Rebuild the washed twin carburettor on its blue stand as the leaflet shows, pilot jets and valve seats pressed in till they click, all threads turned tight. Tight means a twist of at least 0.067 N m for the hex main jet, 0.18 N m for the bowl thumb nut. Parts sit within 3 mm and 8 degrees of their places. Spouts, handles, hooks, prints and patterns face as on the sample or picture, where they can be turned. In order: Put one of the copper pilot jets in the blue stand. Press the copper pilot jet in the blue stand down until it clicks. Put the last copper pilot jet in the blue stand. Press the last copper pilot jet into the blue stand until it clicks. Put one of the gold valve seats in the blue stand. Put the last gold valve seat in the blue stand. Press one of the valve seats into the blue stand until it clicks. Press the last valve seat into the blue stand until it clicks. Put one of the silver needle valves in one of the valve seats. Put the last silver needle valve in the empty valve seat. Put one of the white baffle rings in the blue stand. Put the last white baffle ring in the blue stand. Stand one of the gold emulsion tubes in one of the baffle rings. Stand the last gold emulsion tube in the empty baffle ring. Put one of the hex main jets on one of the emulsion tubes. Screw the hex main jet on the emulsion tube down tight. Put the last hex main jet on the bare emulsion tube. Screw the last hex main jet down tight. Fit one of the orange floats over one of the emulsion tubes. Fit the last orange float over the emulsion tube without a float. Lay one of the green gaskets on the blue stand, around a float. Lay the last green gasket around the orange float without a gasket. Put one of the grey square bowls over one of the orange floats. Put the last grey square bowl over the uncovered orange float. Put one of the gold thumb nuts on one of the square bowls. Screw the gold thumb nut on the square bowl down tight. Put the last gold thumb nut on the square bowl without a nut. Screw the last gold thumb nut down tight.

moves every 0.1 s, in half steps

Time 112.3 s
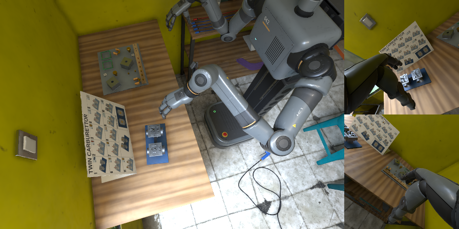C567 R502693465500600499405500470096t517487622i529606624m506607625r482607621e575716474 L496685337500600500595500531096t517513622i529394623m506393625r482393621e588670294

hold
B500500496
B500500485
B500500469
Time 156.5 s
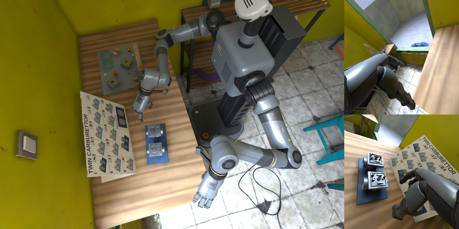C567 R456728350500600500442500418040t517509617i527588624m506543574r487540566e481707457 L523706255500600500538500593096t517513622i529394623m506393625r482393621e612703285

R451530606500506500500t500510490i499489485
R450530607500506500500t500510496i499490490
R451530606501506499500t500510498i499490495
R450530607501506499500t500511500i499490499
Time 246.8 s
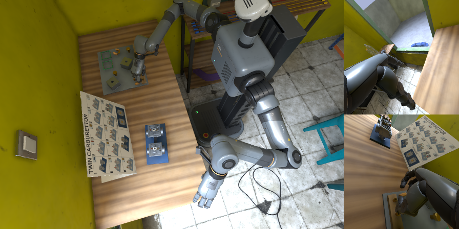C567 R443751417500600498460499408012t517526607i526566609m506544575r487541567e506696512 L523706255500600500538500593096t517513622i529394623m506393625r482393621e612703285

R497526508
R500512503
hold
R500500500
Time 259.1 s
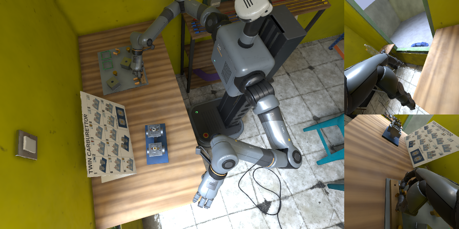C567 R440755427500600499477499403007t517530608i525563609m506544575r487540566e507694513 L524706255500600500537500593096t517513622i529394623m506393625r482393621e612703285

hold
R500500500
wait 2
R500508500
R500514500
R500516500e500502500
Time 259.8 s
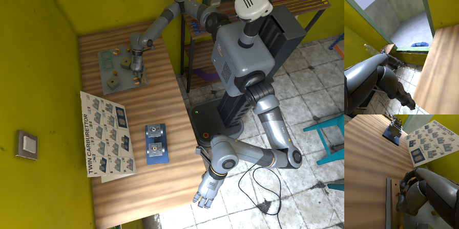C567 R440756427501600499477499403007t517530608i525563609m506544575r487540566e507695513 L524706255500600500537500593096t517513622i529394623m506393625r482393621e612703285

R500514500e500500500
R500508500
hold
hold
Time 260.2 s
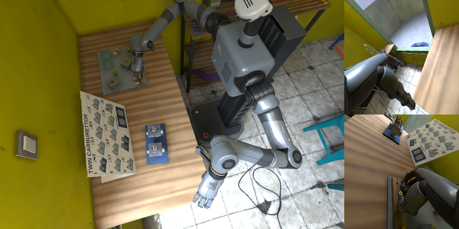C567 R440758427501600499477499403007t517530608i525563609m506544575r487540566e507695512 L523706255500600500537500593096t517513622i529394623m506393625r482393621e612703285

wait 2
Rt500505500i499495500
hold
Ri499495500
Rt500503500i499495500
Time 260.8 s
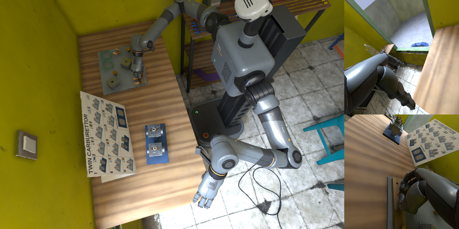C567 R440758427500600499477499403000t517534608i525557609m506544575r487540566e507695512 L523706255500600500537500593096t517513622i529394623m506393625r482393621e612703285

Ri499495500
Rt500500499i500497500
Rt501501498i500499498m500500499r500500499
Rt501502498i500499498m500500497r500500497
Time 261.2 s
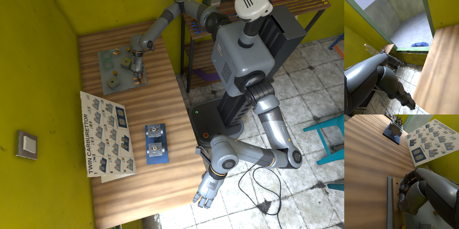C567 R440758427500600499477499403000t517534607i525555609m506544574r487540566e507695512 L523706255500600500537500593096t517513622i529394623m506393625r482393621e612703285

Rt501504499i500497499
Rm500500497r500500497
Rm500500497r500500497
Rm500500497
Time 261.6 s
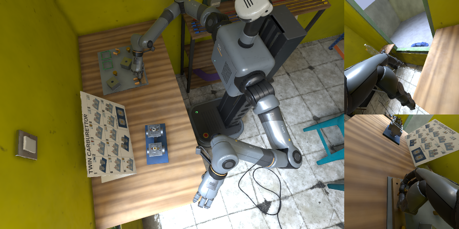C567 R440758427500600499477499403000t517534608i525555609m506544570r487541562e507695512 L524706255500600500537500593096t517513622i529394623m506393625r482393621e612703285

Ri500497498m500500497r500501498
R500494500
R500478500
R502462490
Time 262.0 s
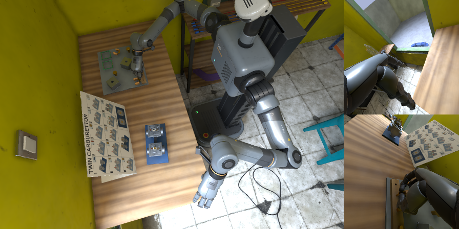C567 R440755427501600499476499403000t517534608i525555609m506544568r487541560e507694513 L523706255500600500537500593096t517513622i529394623m506393625r482393621e612703285

R506452475
R513450452
R519458430
R523464410
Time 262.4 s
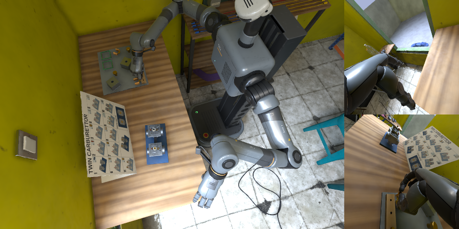C567 R443745415500600500477500403000t517534608i525555609m506544568r487542560e504694510 L523706255500600500537500593096t517513622i529394623m506393625r482393621e612703285

R527468398
R530470389e452518446
R532472382
R533474378
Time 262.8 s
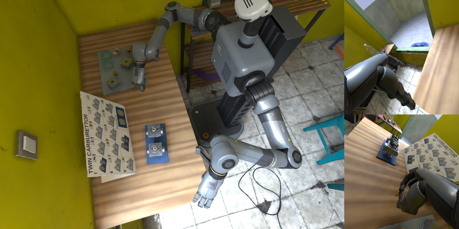C567 R450739390500600500477500403000t517534608i525555609m506544568r487542560e493698498 L523706255500600500537500593096t517513622i529394623m506393625r482393621e612703285

R532474376
R531472378
R531472381
R532474382499498501500
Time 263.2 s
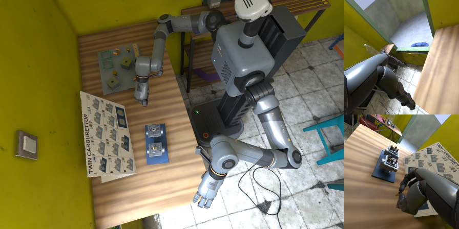C567 R457733364500600500477500403000t517534608i525555609m506544568r487542560e483702477 L523706255500600500537500593096t517513622i529394623m506393625r482393621e612703285

R533472381
R530474386e481484395
R530478389e488478399
R526486399
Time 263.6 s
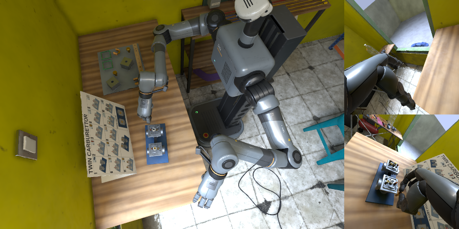C567 R464728339500600501478501403000t517535608i525555609m506544568r487542560e478698454 L523707255500600500537500593096t517513622i529394623m506393625r482393621e612703285

R521496412
R516508435
R508522468
R500524492
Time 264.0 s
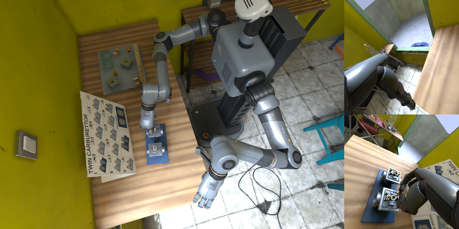C567 R467730327500600501478500403000t517535608i525555609m506544568r487542560e479698440 L524707255500600500537500593096t517513622i529394623m506393625r482393621e612703285

hold
R500504503
hold
hold
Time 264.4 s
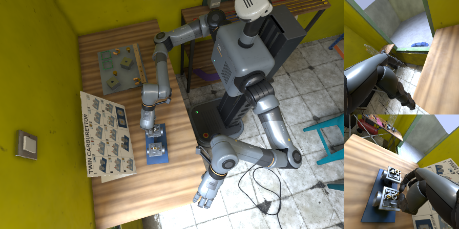C567 R467732327500600500478500403000t517535608i525555609m506544568r487542560e480699440 L523706255500600500538500593096t517513622i529394623m506393625r482393621e612703285

hold
hold
R500500500503500500500
R499504499508500500500
R500506497511500500500
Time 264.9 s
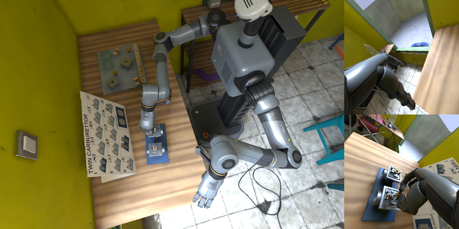C567 R467732327500600504478504403000t517535608i525555609m506544568r487542560e480698439 L523706255500600500537500593096t517513622i529394623m506393625r482393621e612703285

R501508499508500500500
R500508500
R499506501
R499508501
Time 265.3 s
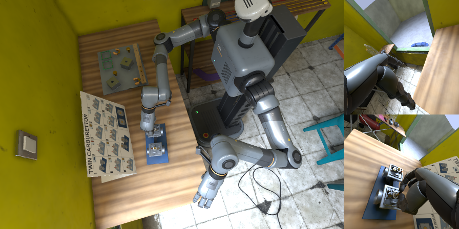C567 R467734327500600506478506403000t517534608i525555609m506544568r487542560e480698437 L523706255500600500537500593096t517513622i529394623m506393625r482393621e612703285

R500508500
R501510499
R500510500
R501510501
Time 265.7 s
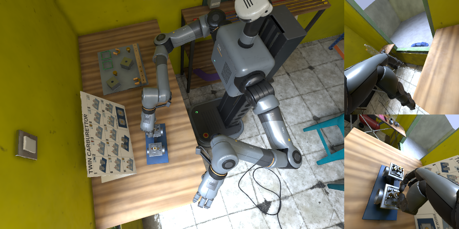C567 R467736327500600506478506403000t517534608i525555609m506544568r487542560e480699438 L523706255500600500537500593096t517513622i529394623m506393625r482393621e612703285

R501510501
R500508500
R500504500
hold
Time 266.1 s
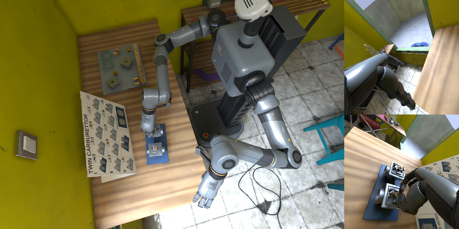C567 R467737327500600506478506403000t517534608i525555609m506544568r487542560e480699438 L523706255500600500537500593096t517513622i529394623m506393625r482393621e612703285

hold
hold
hold
Rt500501499i500499499
Rt500499500i500499500
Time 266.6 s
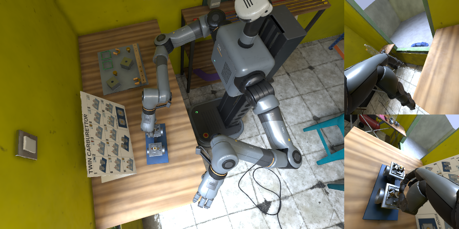C567 R467737327500600506478506403000t517534608i525555609m506544568r487542560e480699438 L523706255500600500537500593096t517513622i529394623m506393625r482393621e612703285

Ri500501500
Rt500498500i500502500
Rt500496500i501507500m500500502r500500502
Rt500496500i501507500m500500504r500499504
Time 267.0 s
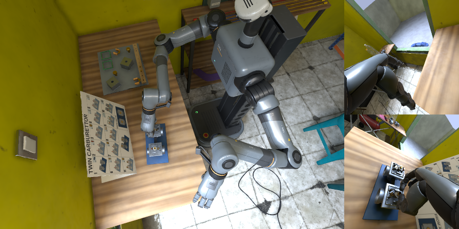C567 R467737327500600506478506403002t517532608i525557609m506544568r487541561e480699438 L523706255500600500537500593096t517513622i529394623m506393625r482393621e612703285

Rm500500505r500499505
Rm500500504
Rm500500503r500500502
hold
Rr500500501
hold
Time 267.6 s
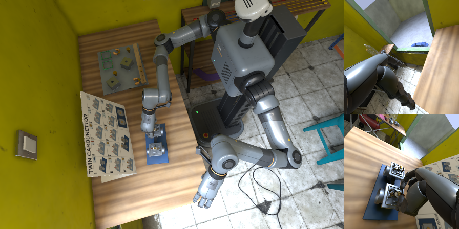C567 R467737327500600506478506403007t517529608i525562609m506544574r487541566e480699438 L523706255500600500537500593096t517513622i529394623m506393625r482393621e612703285

R500492503
R498476504
R494472522500504500500
R487482553500508500500
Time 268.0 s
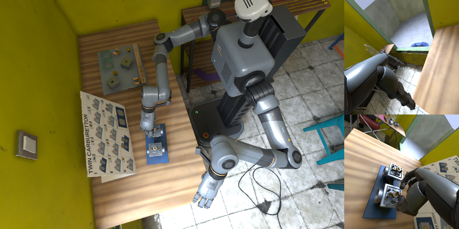C567 R467734329500600506477506403007t517529608i525562609m506544574r487540567e480698439 L524706255500600500537500593096t517513622i529394623m506393625r482393621e612703285

R479494583499512499500
R474506601499514499500
R470514611497514500500e502510608
R470518617499516501500
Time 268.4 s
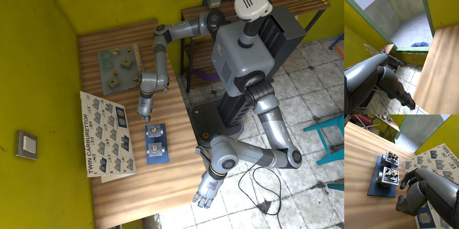C567 R462734346500600505468505405007t517529608i525562609m506544574r487541567e479701460 L523706255500600500538500593096t517513622i529394623m506393625r482393621e612703285

R469522622499518499500
R468522624499516499500
R466524625500516500500
R466524625500518500500
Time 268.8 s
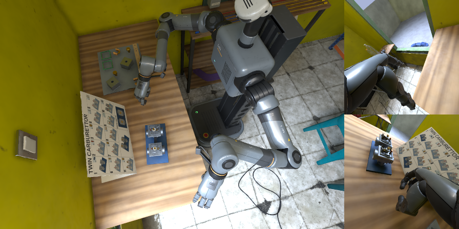C567 R454739376500600503455503411007t517529608i525562609m506544574r487540567e486702485 L523706255500600500538500593096t517513622i529394623m506393625r482393621e612703285

R469522622499518499500
R468522624499518499500
R468522624500516500500
R468522624499516501500e561454574
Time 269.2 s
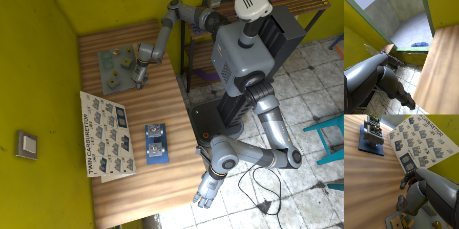C567 R446744403501600501443501418007t517529608i525562609m506544574r487540567e499697505 L523706255500600500538500593096t517513622i529394623m506393625r482393621e612703285

R471522618499516501500e559448563
R471522609500516500500
R473524600500514500500
R476528586499512501500
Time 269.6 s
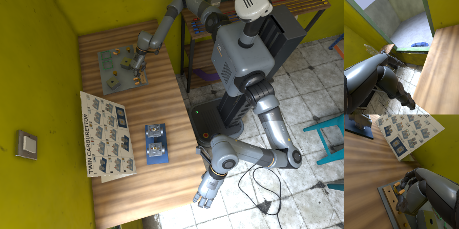C567 R440749427501600500434500425007t517529608i525562609m506544574r487540567e511687516 L524706255500600500537500593096t517513622i529394623m506393625r482393621e612703285

R483532563499510501500
R490534534500506500500
R497526514
R500512503
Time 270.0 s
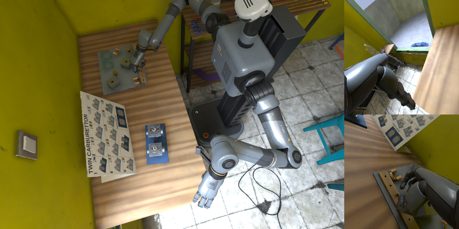C567 R438756436500600499431500428007t517529608i525562609m506544574r487541567e514686518 L523706255500600500537500593096t517513622i529394623m506393625r482393621e612703285

hold
hold
hold
hold
R500508500t500501500
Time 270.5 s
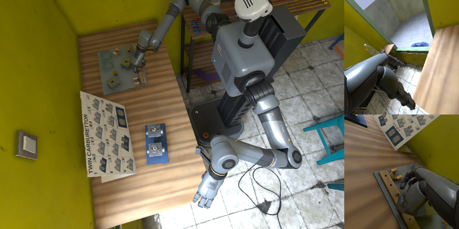C567 R438756436500600499431500428007t517529608i525562609m506544574r487540567e514686518 L523706255500600500537500593096t517513622i529394623m506393625r482393621e612703285

R500516500
R500518500
R500514500
hold
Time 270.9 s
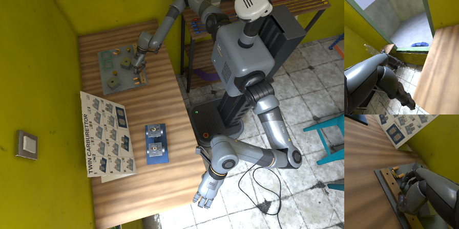C567 R438760436501600499431500428006t517530608i525562609m506544574r487540567e514688518 L523706255500600500537500593096t517513622i529394623m506393625r482393621e612703285

hold
R500500500
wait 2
Rt500504500i499495500
hold
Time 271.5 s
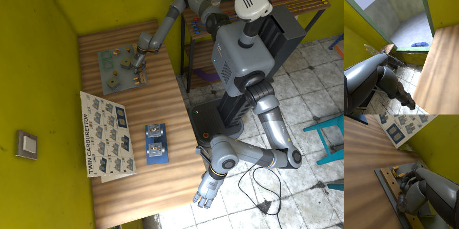C567 R438760436500600499431500428006t517530608i525562609m506544574r487540567e514688518 L523706255500600500537500593096t517513622i529394623m506393625r482393621e612703285

Rt500504500i499495500
Rt500503500i499495500
Rt500503500i499495500
Rt500499500i500497500
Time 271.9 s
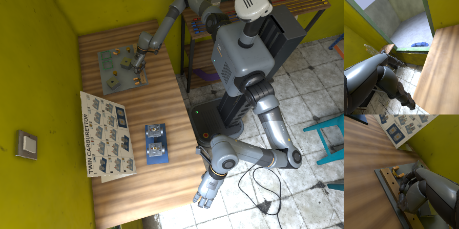C567 R438760436500600499431500428000t517535608i525555610m506544574r487540567e514688518 L523706255500600500537500593096t517513622i529394623m506393625r482393621e612703285

Rt501501498i500499498r500500499
Rm500500497r500500497
Rt501504499i500498499
Rm500500497r500500497
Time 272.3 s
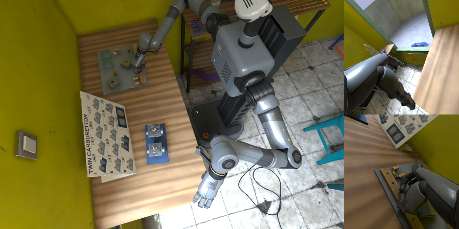C567 R438760436500600499431500428000t517535607i525555608m506544572r487541564e514688518 L523706255500600500537500593096t517513622i529394623m506393625r482393621e612703285

Rm500500497r500500498
Rt500502499i500497499r500501498
hold
hold
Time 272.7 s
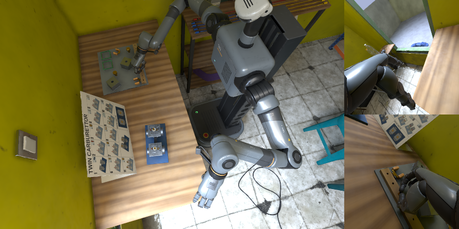C567 R438760436500600499431500428000t517535607i525554609m506544569r487541562e514688518 L524706255500600500537500593096t517513622i529394623m506393625r482393621e612703285

R500500500
R500498500
R500496500
R500486500
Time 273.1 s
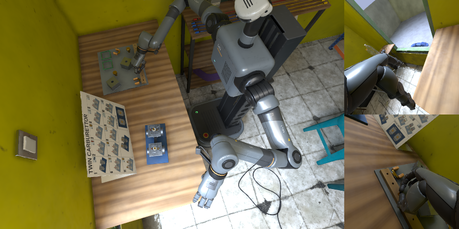C567 R438759436501600499431500428000t517535607i525554609m506544569r487542562e514688518 L523706255500600500537500593096t517513622i529394623m506393625r482393621e612703285

R500474500
R500464492500492500500
R498456477500480500500
R494456462500468500500
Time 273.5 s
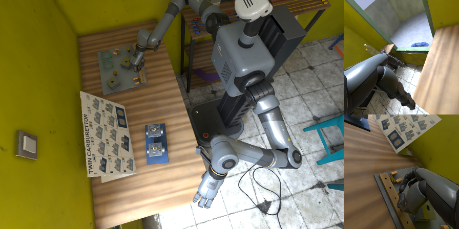C567 R438752434500600499436500423000t517535607i525554609m506544569r487542562e513685518 L524706255500600500537500593096t517513622i529394623m506393625r482393621e612703285

R493462449500456500500
R493468443501450499500
R495472442501450499500
R495476442500448500500
